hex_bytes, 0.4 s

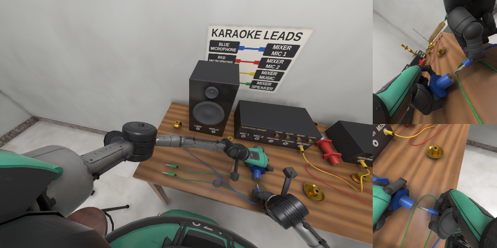R 283 573 125, -28 82 49, 85 45 -27, 3, tips 18 33 107, 19 57 108, 6 45 63, -10 43 56, -22 42 51. L 324 570 240, 37 92 12, -91 34 24, 13, tips 18 -28 107, 26 -67 107, 6 -45 63, -10 -43 56, -22 -42 51. Base. Head 14 45. Camera 594, -1 74 67, 100 1 0

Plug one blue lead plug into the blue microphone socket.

8117F380F7F080B824FFF800800800800800800800800800800800800800800800800800800800800800FFF80E800801800800800800800800800800800800800800800800800800800
